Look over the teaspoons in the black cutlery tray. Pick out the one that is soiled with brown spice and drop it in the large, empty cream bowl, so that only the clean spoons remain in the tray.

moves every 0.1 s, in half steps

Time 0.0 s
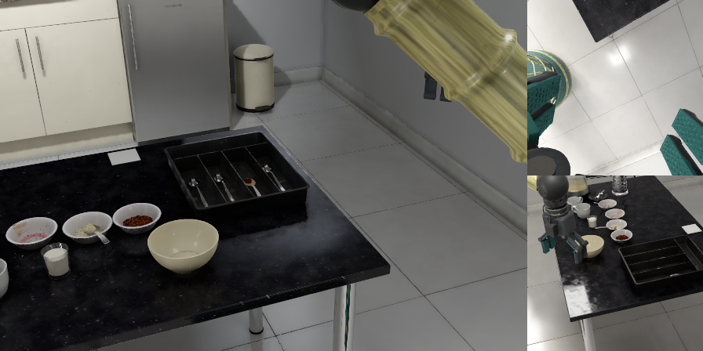C529 R586616547500600500541500591112e531537443

hold
R488504507500502500500
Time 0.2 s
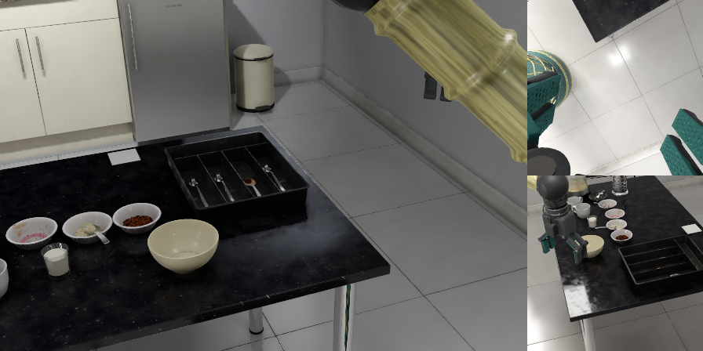C529 R585616547500600500541500591112e531537443

R471510519500506500500
R452518532500510500500
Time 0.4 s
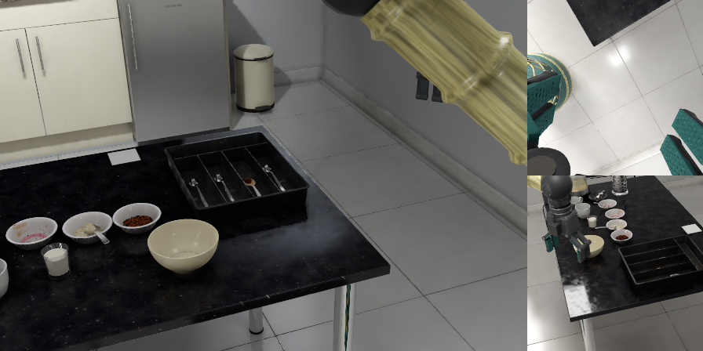C529 R581618550500600500544500590112e529538444

R438524541500512500500
R430530547500514500500
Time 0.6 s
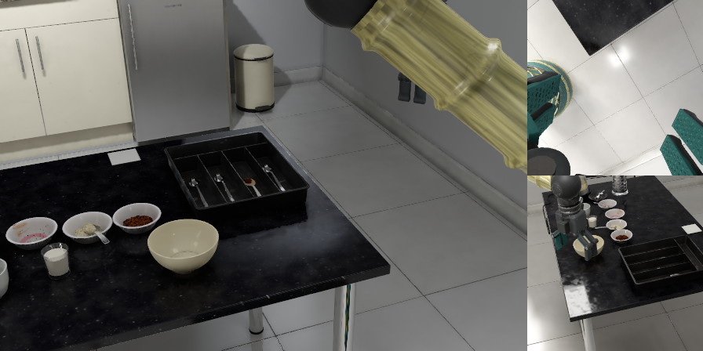C529 R574621555501600499548500588112e527542446

R423534551501516502500
R422536554501516502500
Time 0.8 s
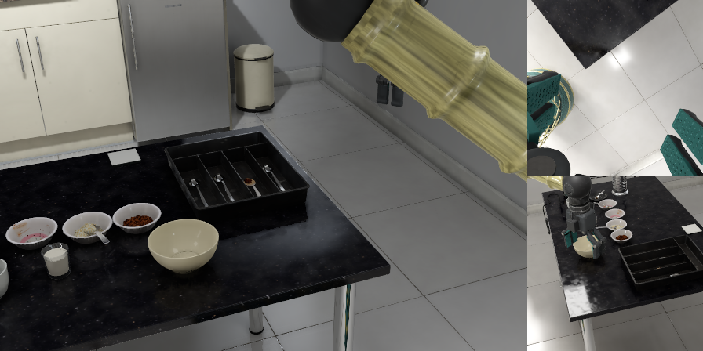C529 R566625561501600499554500584112e524548449

R422536554501516502492
R422538554503518501500
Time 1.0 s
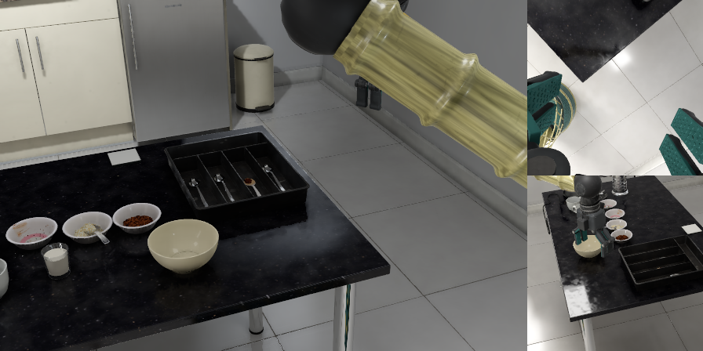C529 R557629566501600499559500581106e521553453

R422540554503518501482e484542531
R421542552501516502500
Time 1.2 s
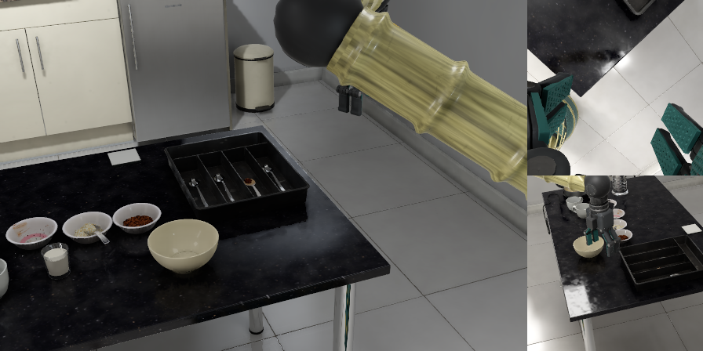C529 R548633572501600499564500577093e519558457

R423544553501516502485
R425546552503516501500
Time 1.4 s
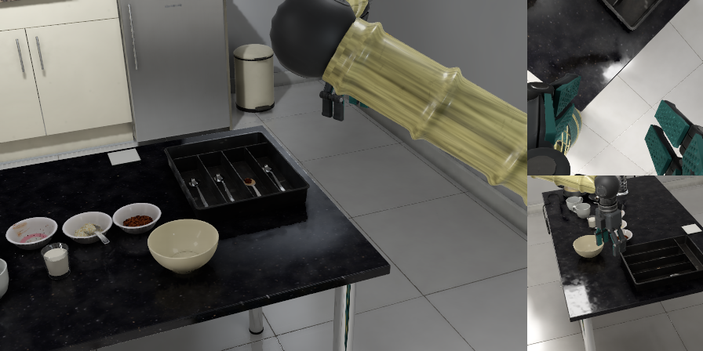C529 R540638578501600499569500573080e518563461

R425548551503516501486
R424550549501516502500
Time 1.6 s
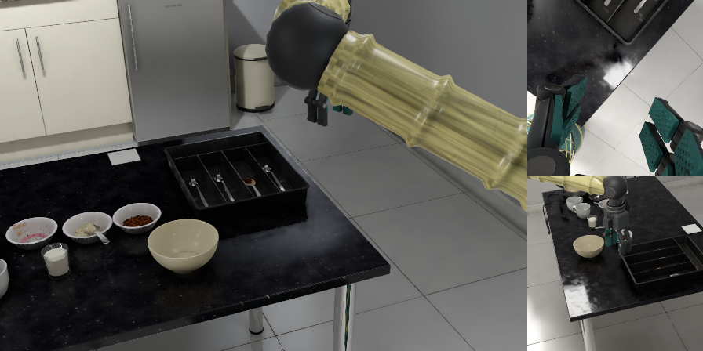C529 R532644583501600499573500568069e516569465

R427552550501518502487
R429554551503518501500
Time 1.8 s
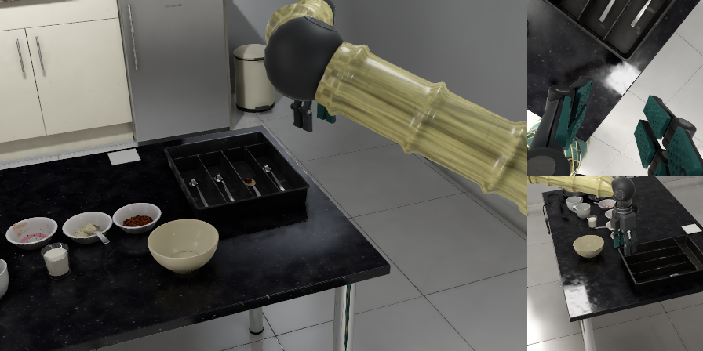C529 R524650589501600499577500563058e515575470

R428556549503516503487
R432558546501516504500
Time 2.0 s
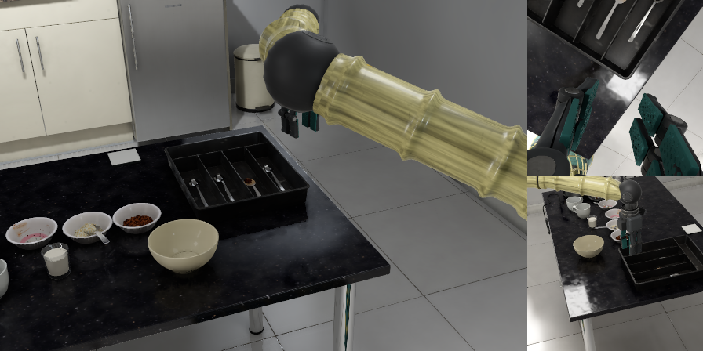C529 R516656594501600499581500559046e515581474

R433560545501516502487
R435566545503518501500
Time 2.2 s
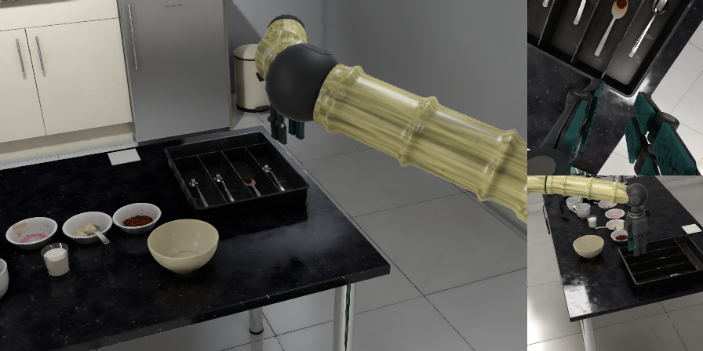C529 R509663599501600499585500553035e515587480

R435570545503518501500
R440570541501516502500
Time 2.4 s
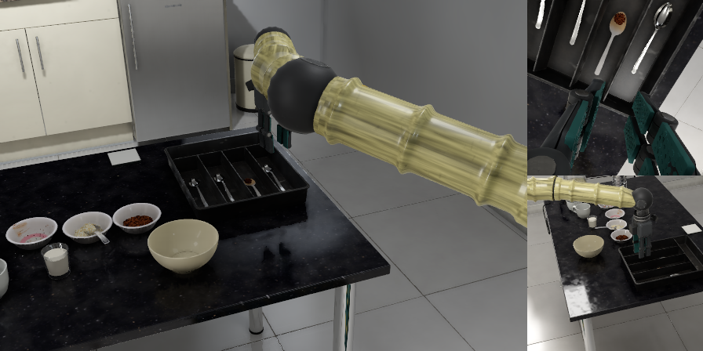C529 R502671604501600499588499548035e516594485

R446570539501516504500
R452564532503514503500
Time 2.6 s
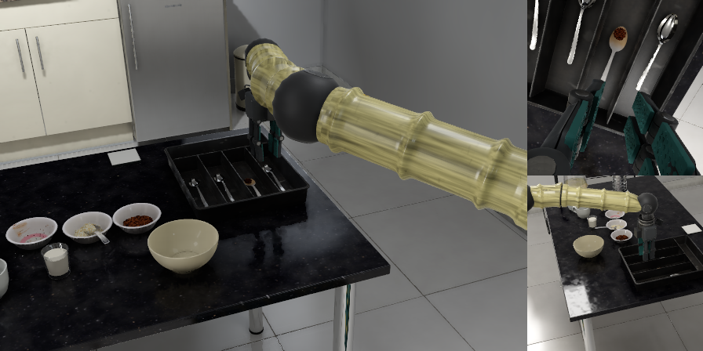C529 R496679608501600499591500542035e518601491

R462556524503510501500
R473542518501506502500
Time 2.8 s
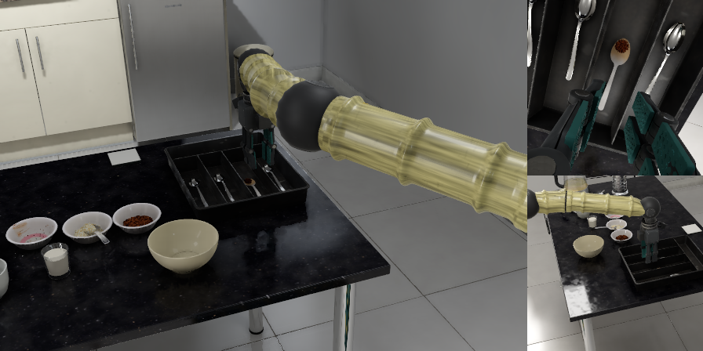C529 R492685610501600499592499539035e519607494

R481530513501504504500
R490516508
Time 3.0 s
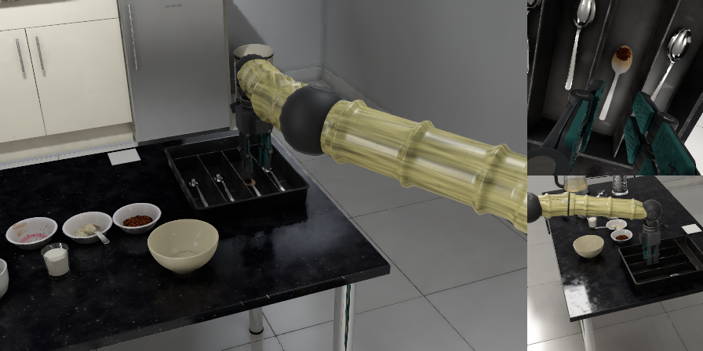C529 R491688612500600499592500538035e521610497

hold
hold
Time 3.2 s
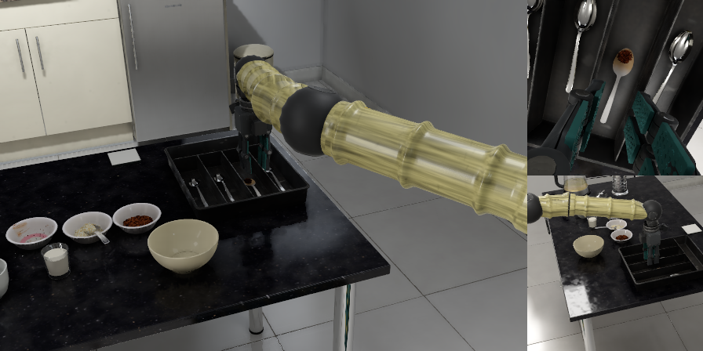C529 R490688612500600500592500538035e521610497

hold
hold
hold
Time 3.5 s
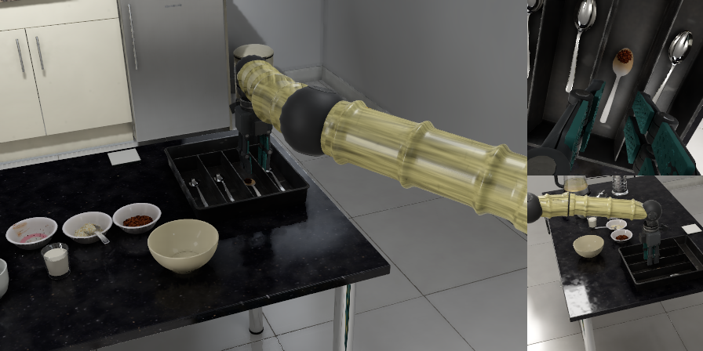C529 R490688612500600500592500538035e521610497

hold
hold
hold
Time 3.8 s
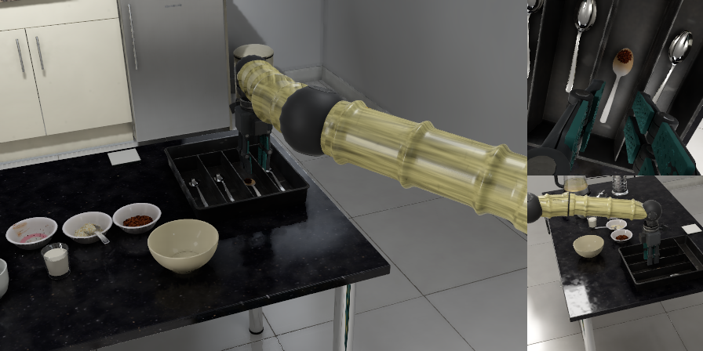C529 R490688612500600500592500538035e521610497

R501500496500500500489
R502512489500502500500
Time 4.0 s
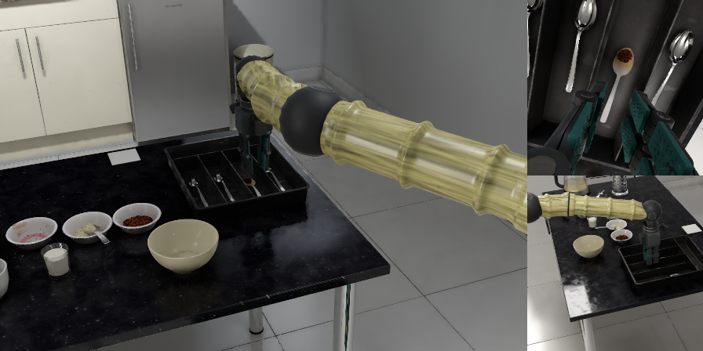C529 R490688611500600500592501538024e520610497

R502526482500506500500
R502544487
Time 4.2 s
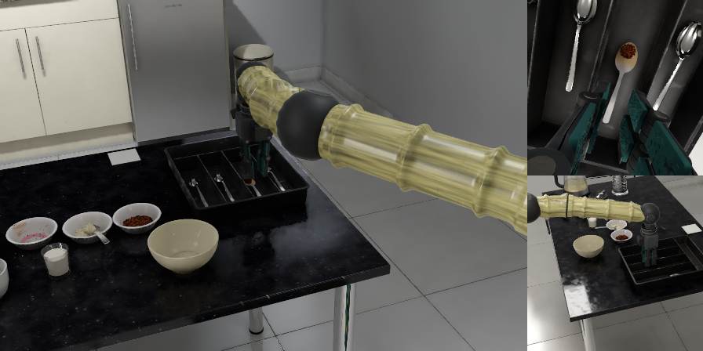C529 R491692609500600500593501536024e519611495

R502554495
R502552499
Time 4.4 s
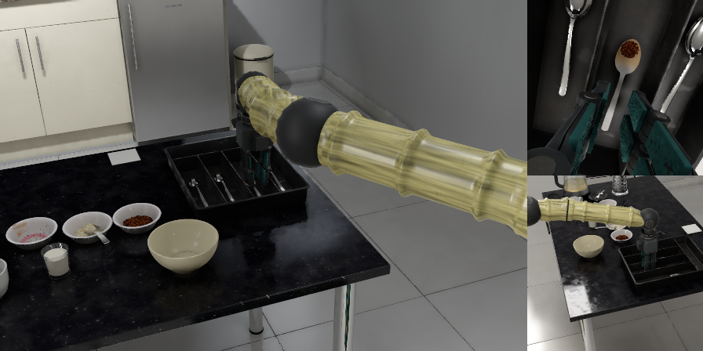C529 R491698609500600500593500536024e519614495

R500542500
R500528500502500499500
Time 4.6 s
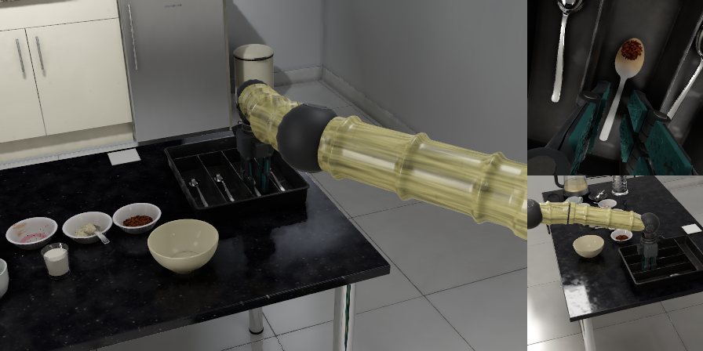C529 R491703609500600500593500536024e519617496

R500516500
R499508498
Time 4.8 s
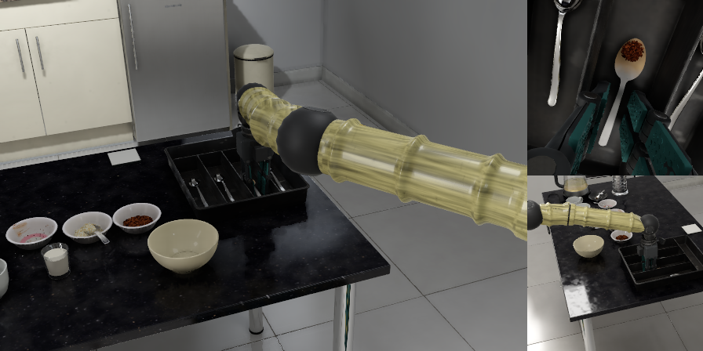C529 R491704609500600500593500536024e519619496

R501504497
hold
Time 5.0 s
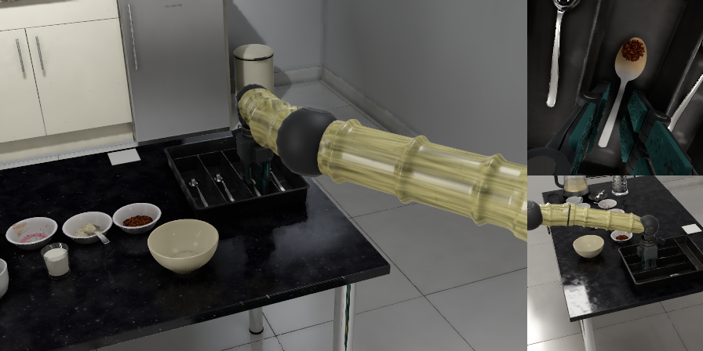C529 R491705609500600500593500536024e519619496

hold
R500498500500500500477
hold
